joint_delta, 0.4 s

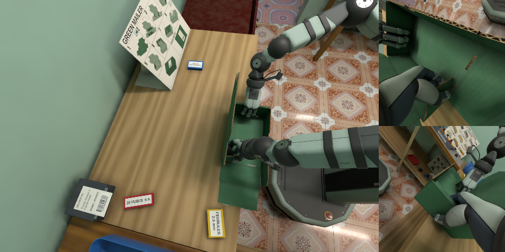R joints 101 28 60 72 36 -41 -120, 551 -109 827, 0 0 -100, -2 100 0, 5, tips 13 35 103, 21 52 104, 3 53 102, -15 52 100. L joints 122 -20 -10 82 -24 -14 -68, 593 108 820, 35 46 -82, -13 89 44, 13, tips 14 -29 102, 17 -42 100, 1 -68 103, -11 -77 102. Torso joints 658. Base. Camera 671 290 1510, 16 -37 -92, -97 -23 -7

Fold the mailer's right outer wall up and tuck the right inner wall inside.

R499499501495499498501495t502506498i497492499m501493499r502494497 L481490496483515480506487t499485494i500516490m499482502r500500500 B500500500
